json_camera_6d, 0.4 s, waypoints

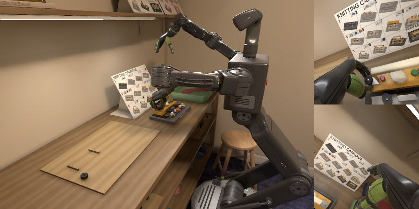R 48 -356 1411, 2 93 37, -89 -15 42, 96, tips 15 -12 123, 21 106 124, 4 106 125, -13 107 122, -28 104 102. L 14 15 1302, 7 83 55, 97 6 -22, 30, tips 15 -25 125, 24 -69 125, 6 -69 125, -9 -40 64, -21 -39 59. Base. Camera 574, -1 -93 -37
{"right": {"position": [0.048, -0.356, 1.411], "rotation": [-0.447, 0.336, -0.829, -0.894, -0.152, 0.421], "gripper": 0.096, "thumb": [0.015, -0.012, 0.123], "index": [0.021, 0.106, 0.124], "middle": [0.004, 0.106, 0.125], "ring": [-0.013, 0.107, 0.122], "little": [-0.028, 0.104, 0.102]}, "left": {"position": [0.014, 0.015, 1.302], "rotation": [0.219, -0.552, 0.804, 0.973, 0.062, -0.223], "gripper": 0.030, "thumb": [0.015, -0.025, 0.125], "index": [0.024, -0.069, 0.125], "middle": [0.006, -0.069, 0.125], "ring": [-0.009, -0.040, 0.064], "little": [-0.021, -0.039, 0.059]}, "base": [0.000, 0.000, 0.000]}

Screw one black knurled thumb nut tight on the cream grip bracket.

{"right": {"position": [0.049, -0.356, 1.411], "rotation": [-0.447, 0.336, -0.829, -0.894, -0.153, 0.420], "gripper": 0.096, "thumb": [0.015, -0.012, 0.123], "index": [0.021, 0.106, 0.124], "middle": [0.004, 0.106, 0.125], "ring": [-0.013, 0.107, 0.122], "little": [-0.028, 0.104, 0.102]}, "left": {"position": [0.014, 0.015, 1.303], "rotation": [-0.409, -0.511, 0.756, 0.910, -0.168, 0.379], "gripper": 0.028, "thumb": [0.015, -0.025, 0.125], "index": [0.024, -0.068, 0.125], "middle": [0.006, -0.068, 0.125], "ring": [-0.010, -0.040, 0.066], "little": [-0.021, -0.039, 0.058]}, "base": [0.000, 0.000, 0.000]}
